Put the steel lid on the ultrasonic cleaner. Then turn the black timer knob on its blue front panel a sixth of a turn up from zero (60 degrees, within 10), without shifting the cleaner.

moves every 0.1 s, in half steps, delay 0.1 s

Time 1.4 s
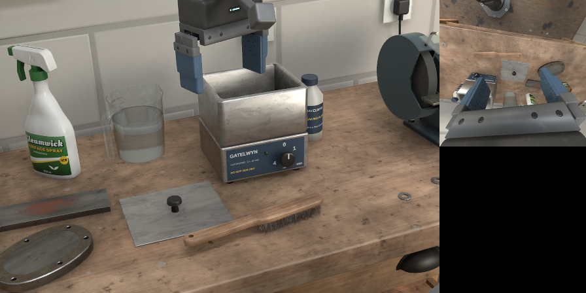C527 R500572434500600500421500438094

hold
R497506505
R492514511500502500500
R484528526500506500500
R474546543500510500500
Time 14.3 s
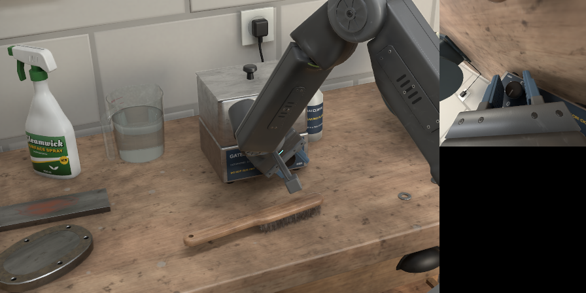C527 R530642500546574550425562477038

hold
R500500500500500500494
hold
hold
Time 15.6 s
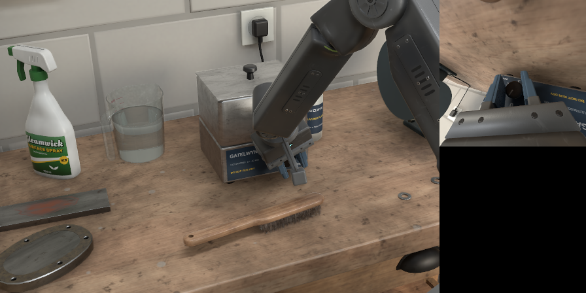C527 R529642500518589541409531473031

R497502498490500535500
R497502498490500535500
R497502498490500535500
R497502498490500532500
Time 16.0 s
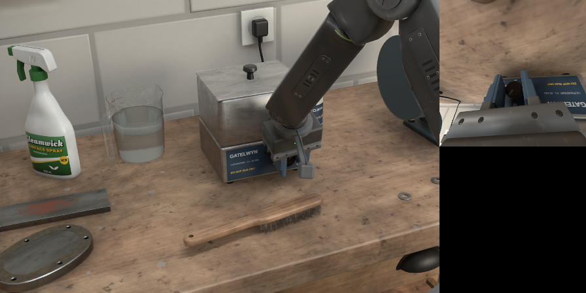C527 R528643500494594534404505471031

R497502498491500530500
R497502498492500529500
R497502498490500527500
R497502498490500527500
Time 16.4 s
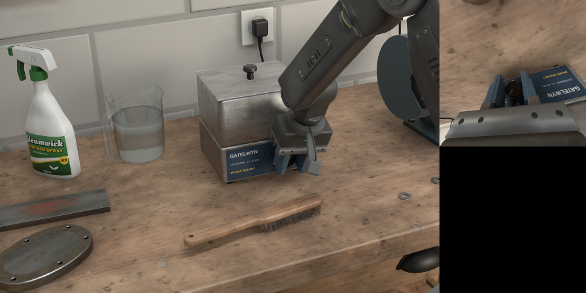C527 R528642500474592528406482472031

R498502496489500529500
R497502498489500529500
R497502498491500523500
R497502498494500515500
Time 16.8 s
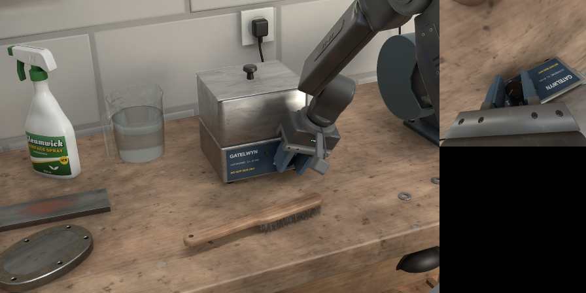C527 R527642499456587523411462473031

R498502499496500509500
hold
R500502497
hold
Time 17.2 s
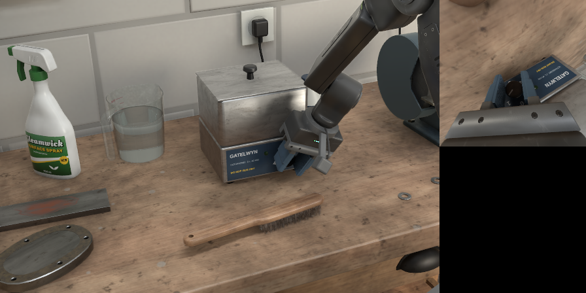C527 R527642499453585522413459474031

hold
R500502497498500499513
hold
hold
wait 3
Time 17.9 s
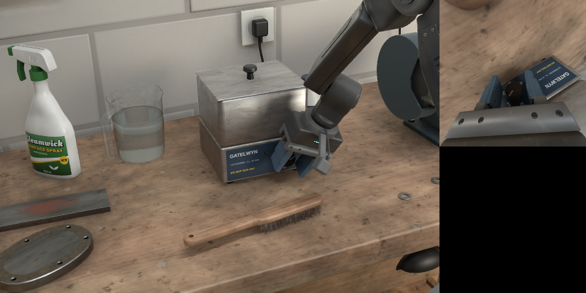C527 R527643499453586522413459474044

R502494497
R509488491
R514472483
R519454474
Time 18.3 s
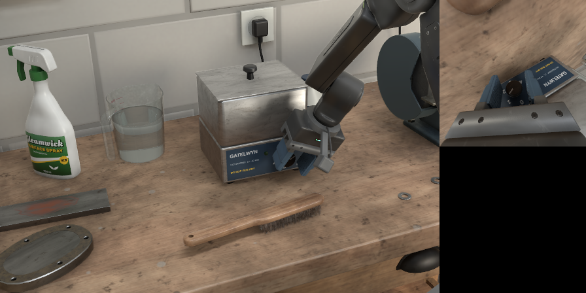C527 R529640497453586521413459474044

R515436472500500500526
R508424471
R500426476
R496436482
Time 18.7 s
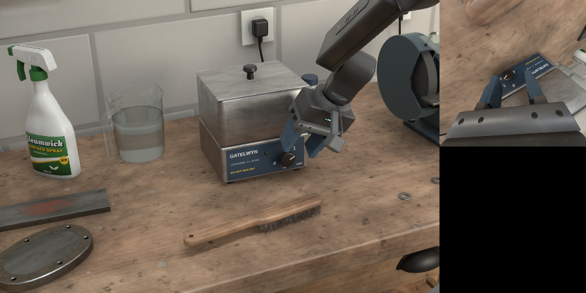C527 R531625491453586522413459474048

R495454489
R497468493
R498484496
R498494499
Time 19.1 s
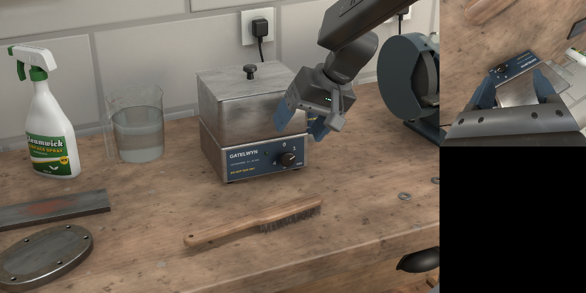C527 R530618490453586521413459474070

hold
hold
hold
hold
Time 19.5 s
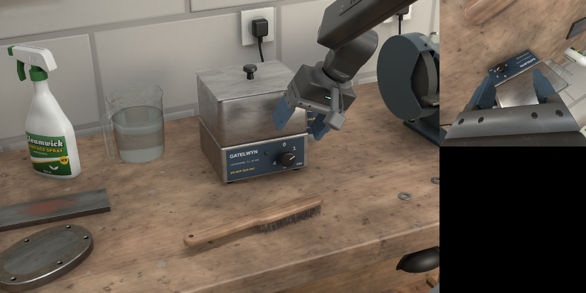C527 R530617490453586521413459474070

hold
hold
hold
hold
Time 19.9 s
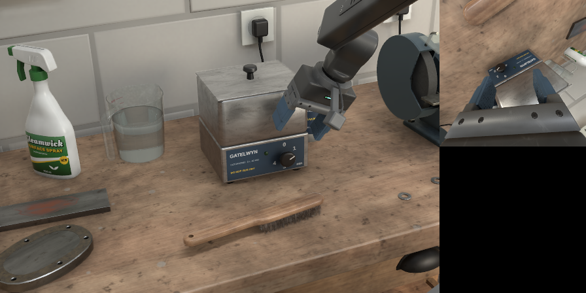C527 R530618490453586521413459474070

done
